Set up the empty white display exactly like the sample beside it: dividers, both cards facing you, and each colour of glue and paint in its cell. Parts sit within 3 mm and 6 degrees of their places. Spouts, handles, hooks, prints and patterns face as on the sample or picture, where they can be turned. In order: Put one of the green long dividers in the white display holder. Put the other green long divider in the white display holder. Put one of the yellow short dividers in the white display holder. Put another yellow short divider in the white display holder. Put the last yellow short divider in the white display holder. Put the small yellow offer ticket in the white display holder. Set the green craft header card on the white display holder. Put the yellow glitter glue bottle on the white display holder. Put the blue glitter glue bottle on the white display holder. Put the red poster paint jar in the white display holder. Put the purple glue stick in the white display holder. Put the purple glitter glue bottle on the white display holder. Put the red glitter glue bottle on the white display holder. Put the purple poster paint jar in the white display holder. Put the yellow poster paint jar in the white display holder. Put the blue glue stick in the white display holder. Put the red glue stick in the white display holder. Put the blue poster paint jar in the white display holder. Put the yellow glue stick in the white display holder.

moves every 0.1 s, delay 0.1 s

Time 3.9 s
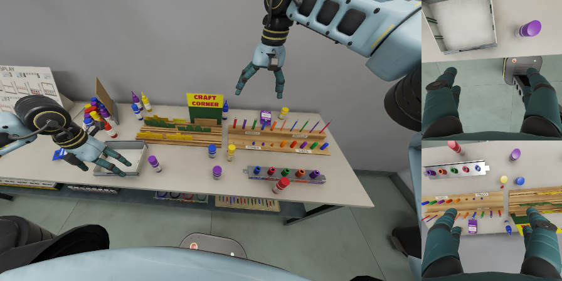C551 R539565354500600500401500515112t519434631i519566631m481566631r481434631e574523287 L414605305500600500599500486112t519566631i519434631m481434631r481566631e375547239

hold
hold
L501499499
hold
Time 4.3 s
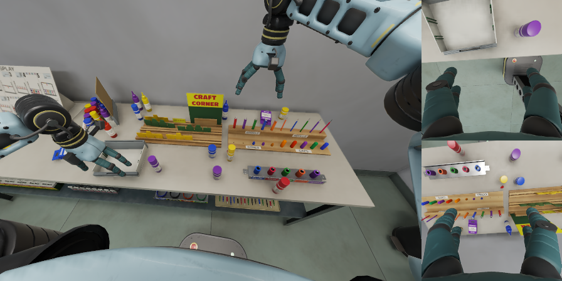C551 R539564354500600500401500515112t519434631i519566631m481566631r481434631e574523287 L414605305500600500599500486112t519566631i519434631m481434631r481566631e375551240

hold
B501500503
B504501510
B508503522
B512505534
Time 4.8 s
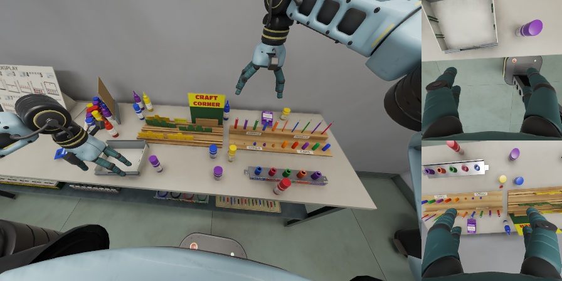C551 R539564354500600500401500515112t519434631i519566631m481566631r481434631e574523286 L414604306500600500599500486112t519566631i519434631m481434631r481566631e374551241

B516506546
B519507556
B522509564
B525510571
